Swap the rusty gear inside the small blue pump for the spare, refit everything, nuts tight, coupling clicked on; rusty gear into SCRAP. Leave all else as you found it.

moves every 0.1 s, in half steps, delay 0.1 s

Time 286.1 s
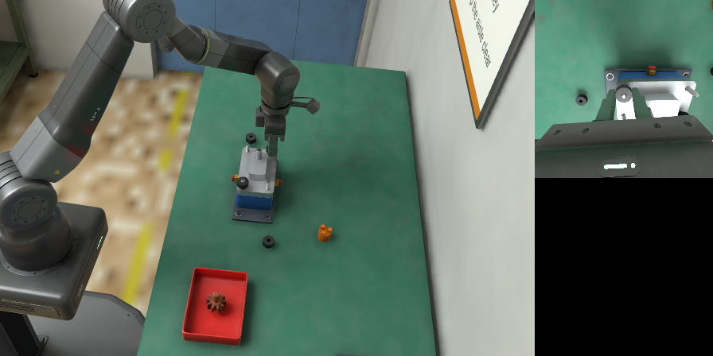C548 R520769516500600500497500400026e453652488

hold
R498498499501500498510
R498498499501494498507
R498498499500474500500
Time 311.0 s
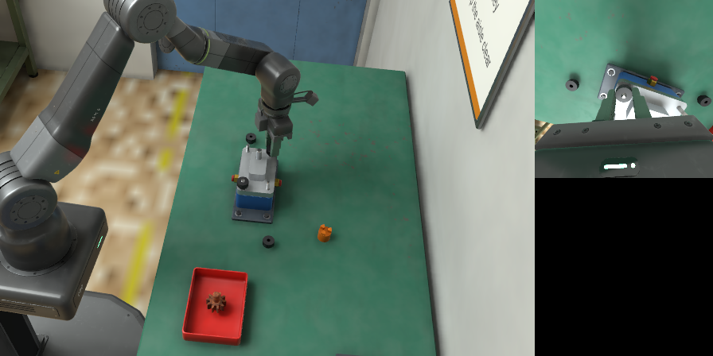C548 R520769516500600500535500406027e453652488

R498498499501524498500
R496498498500512500500
R496498498
hold
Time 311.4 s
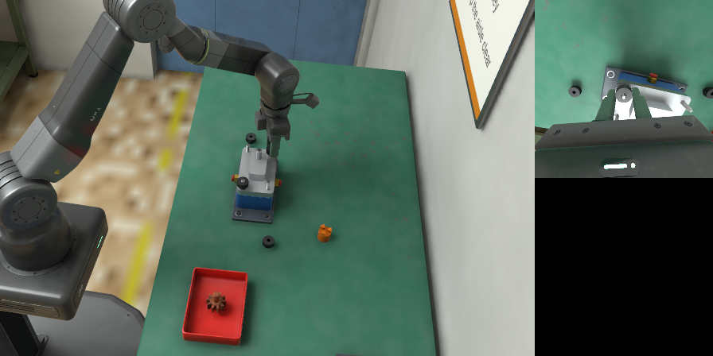C548 R520769516501600500523500403027e453652488

R496498498500504500515
hold
hold
R496498498500502500500
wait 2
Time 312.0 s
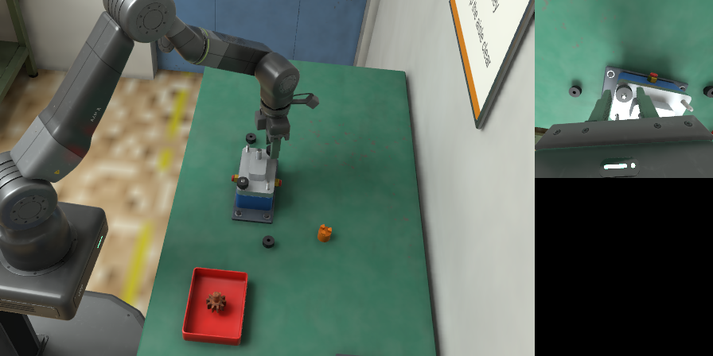C548 R520769516501600500522500403042e453652488

R499496497
R499480497
R497460496
R496448485500496500500
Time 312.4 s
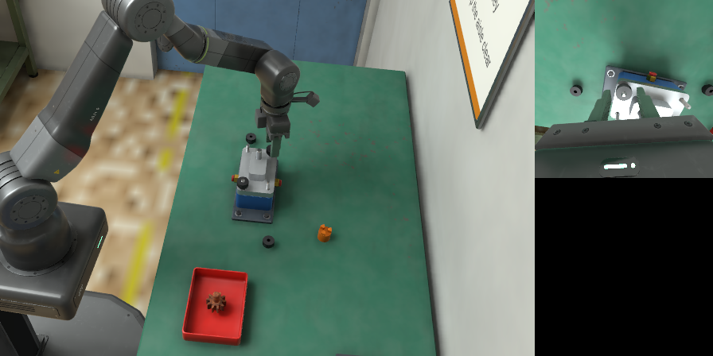C548 R520766516501600500522500402042e452651487

R498446468500492500500
R498462437500482500500
R497482410500472500500
R499500393500468500500
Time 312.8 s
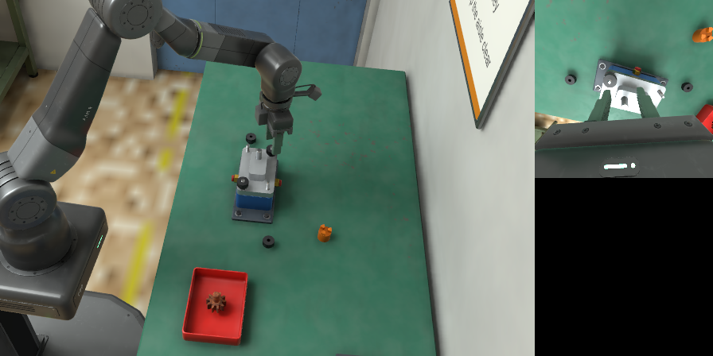C548 R520757506501600500532500405042e448646481

R497512387500466500500
R496524389500464500500
R497534392498466499500
R498550399498470499500
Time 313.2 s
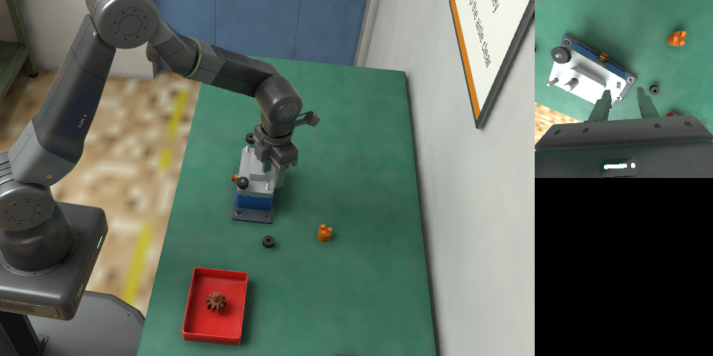C548 R520761482501600501555500417042e449642470

R496564411499474502500
R497572428499478502500
R499566444498482499500
R499548462499488497500
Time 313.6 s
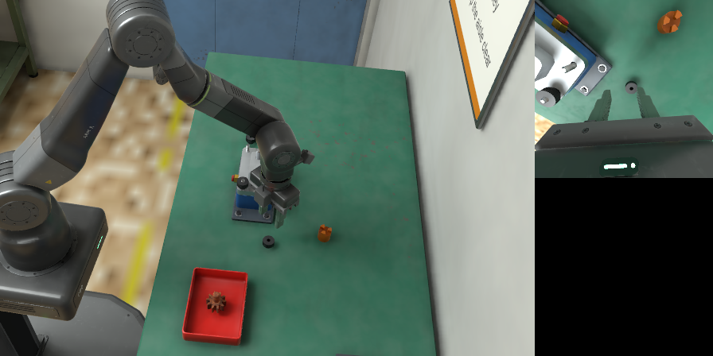C548 R519775464500600500570500428042e457646464

R496528476500494500500
R497512488500496500500
hold
hold
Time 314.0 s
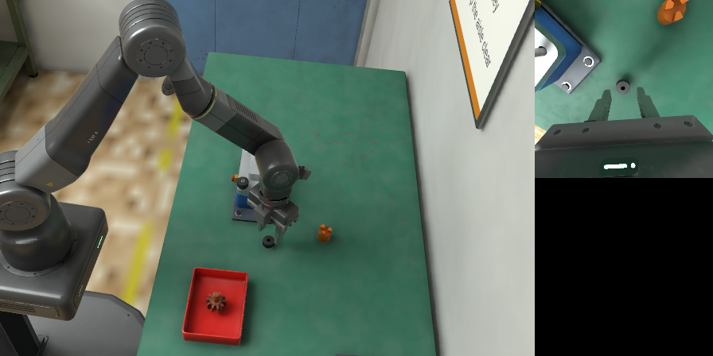C548 R519781459500600500573500432042e462649462

hold
R497516501500502500500
R496532503
R497534501
R498524499
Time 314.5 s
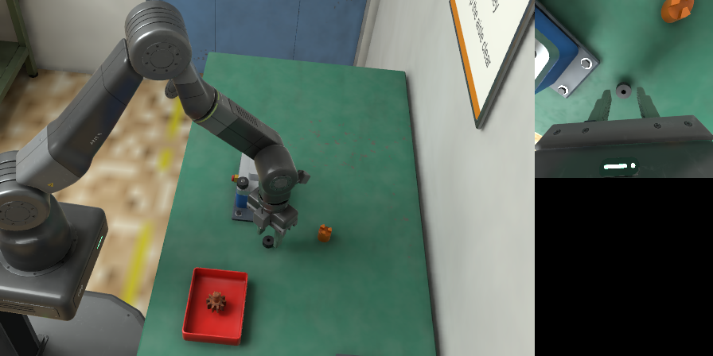C548 R519786460500600500573500431042e464651462

R498512499
hold
hold
R498498499500500500460
R498498499500500500460
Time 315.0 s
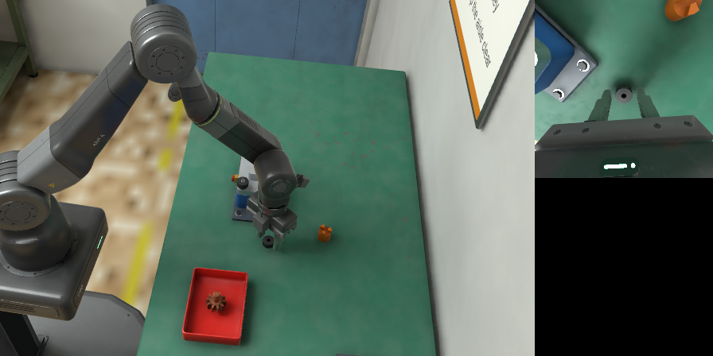C548 R519788460500600500573500431042e466653463

R498498499500500500460
R498498499500500500469
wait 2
R498496499
R496478498
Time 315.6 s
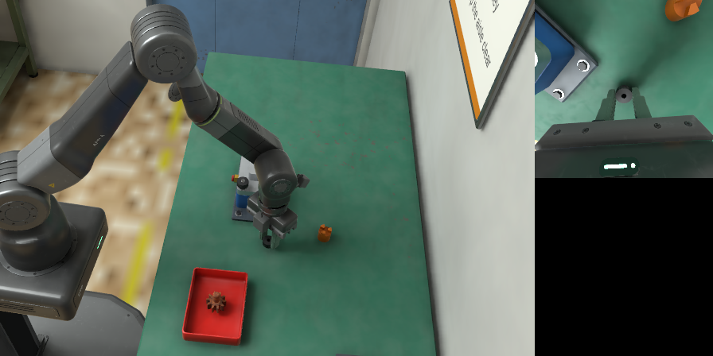C548 R519788460500600500573500431026e466653463

R496454503500498500500
R497428521498488499500
R495414542498474499500
R494408564500460500500
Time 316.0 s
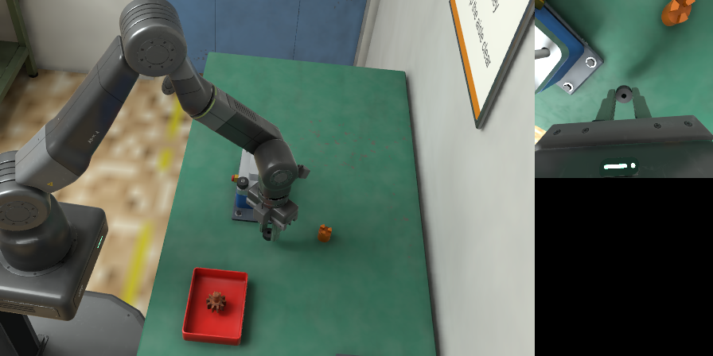C548 R519779462500600500575500434026e460648463

R494412577502450501500
R494426581500446500500
R494442577500450500500
R495470560500462500500
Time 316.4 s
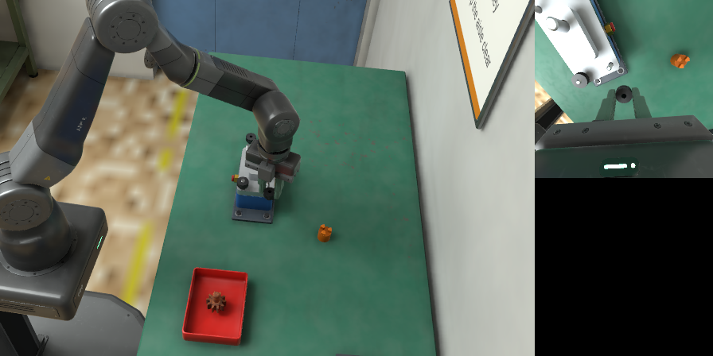C548 R518761477501600499593499464026e449641467

R495498538502476501500
R498520517502488501500
R498526504500496500500
R496518498
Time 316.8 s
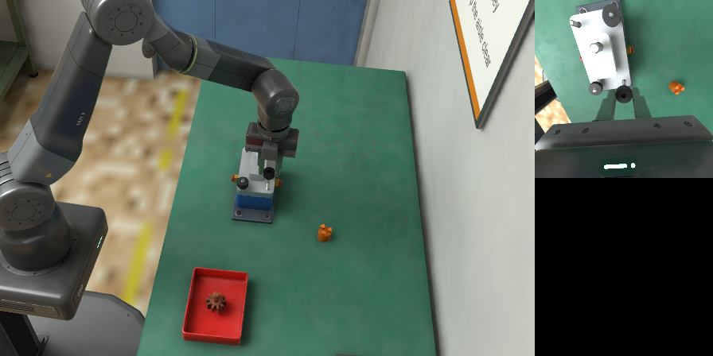C548 R518759487500600500599500484026e448642471

hold
hold
hold
hold
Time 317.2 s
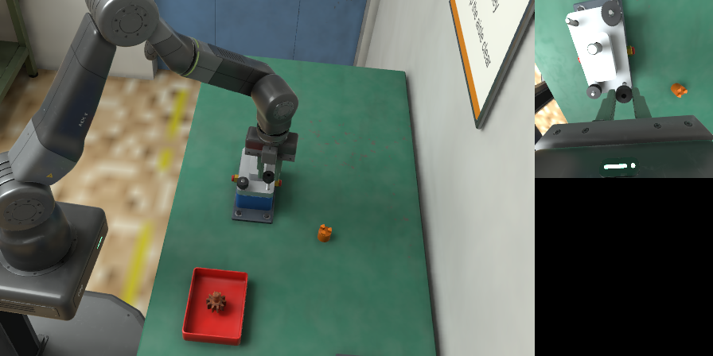C548 R518762487500600500599500484026e449642472

R499500497
R499504497
R499506497
R498508499
R498508499
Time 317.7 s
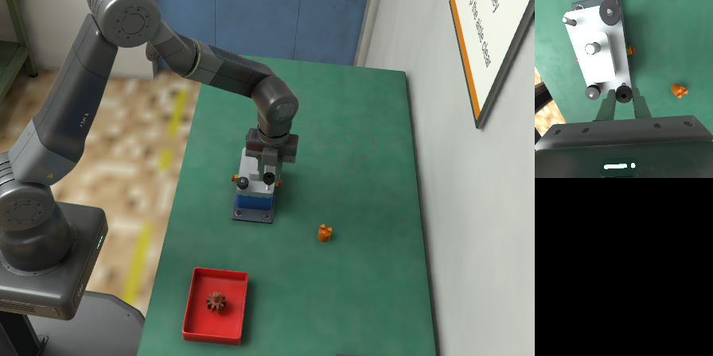C548 R518763487500600500599500484026e449643472

R498508499
R497508496
R497508496
R498508499
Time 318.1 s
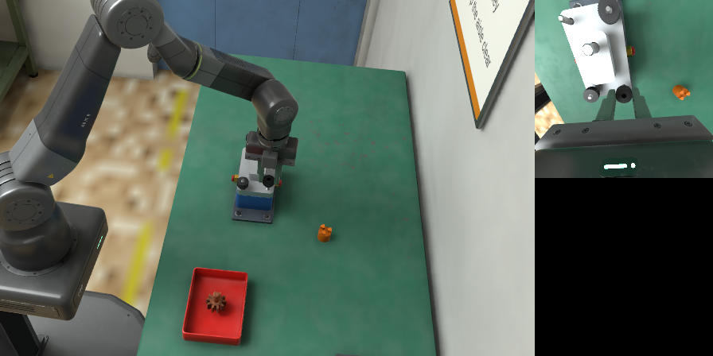C548 R518765487500600500599500484026e451644473

R498508499
R498508499
R498508499
R498506499
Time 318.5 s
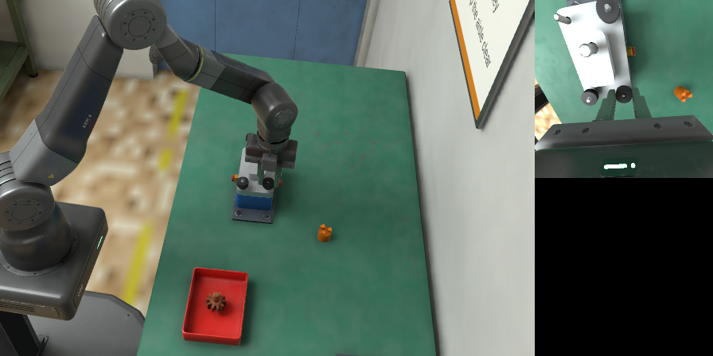C548 R518768487500600500599500484026e452645473

hold
hold
R499502497501546498500
R499502497501594498500
R499504497501612498500
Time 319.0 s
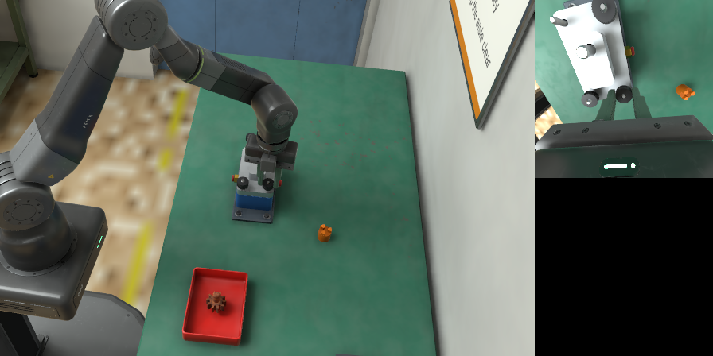C548 R518768487500600500596500471026e452645473

R499504497501614498500
R499504497501616498500
R499504497501618498500
R499504497501616498500
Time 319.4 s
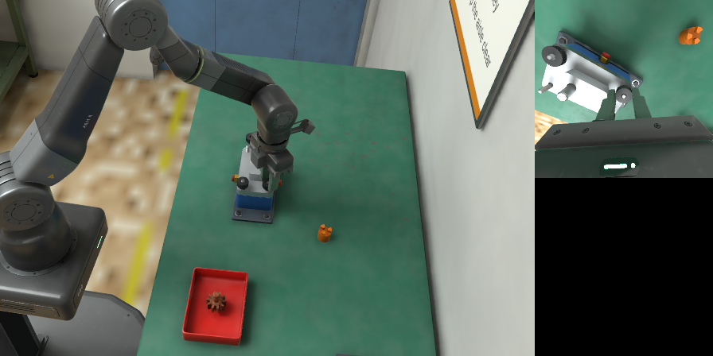C548 R518768487500600500542500409026e452645473

R499504497500614500500
R499504497500614500500
R497504496501614498500
R497504496501616498500
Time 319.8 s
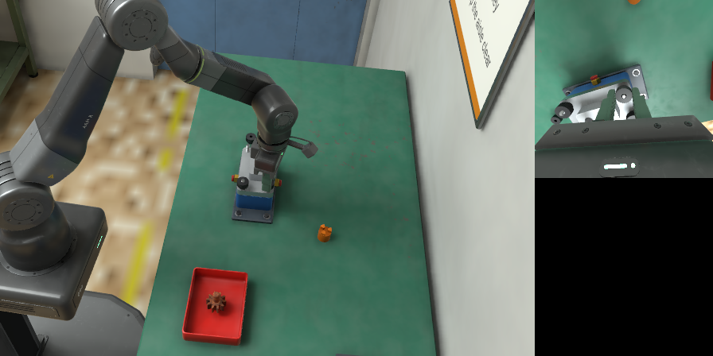C548 R518768487500600500459500409026e452645473

R497504496501616498500
R496504498501614498500
R496504498501614498500
R496504498501616498500
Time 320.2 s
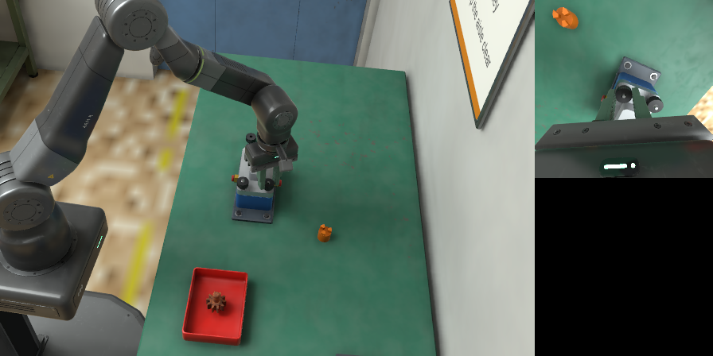C548 R518768486500600500404500471026e452645473

R496504498501608498500
R498504499501568498500
hold
hold
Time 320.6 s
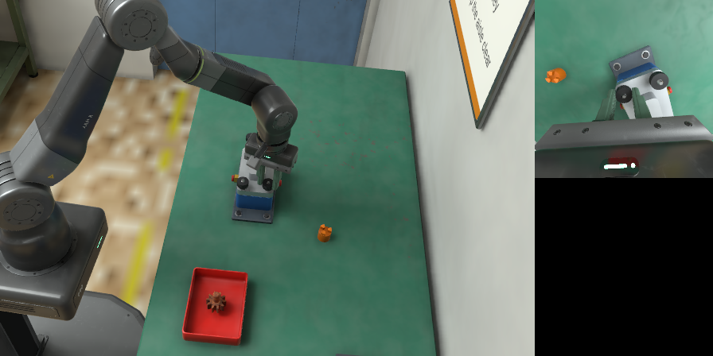C548 R518768486500600500408500540026e452645473

hold
R498498499500500500500
hold
hold
hold
R498498499500500500510
R498498499500500500508
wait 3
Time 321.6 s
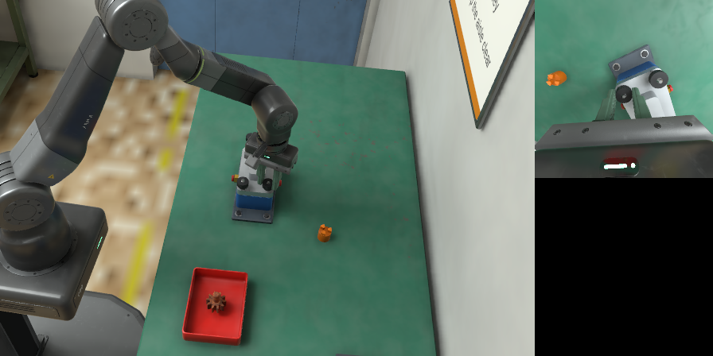C548 R518768486500600500409500542032e452645473

hold
R498498499501484498500
R498494499501442498500
R498492499500406500500
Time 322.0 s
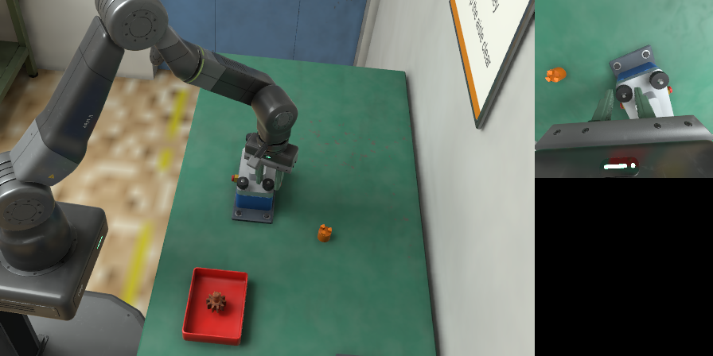C548 R518768487500600500405500532034e452645473

R498490499500392500500
R496492498500392500500
R496492498500392500500
R496492498500390500500
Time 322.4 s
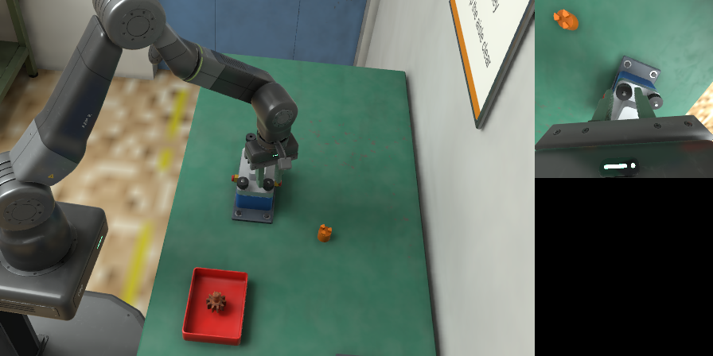C548 R518767487500600500411500454034e451644473

R498494499500390500500
R499496497500392500500
R499498497500392500500
R496498498500390500500
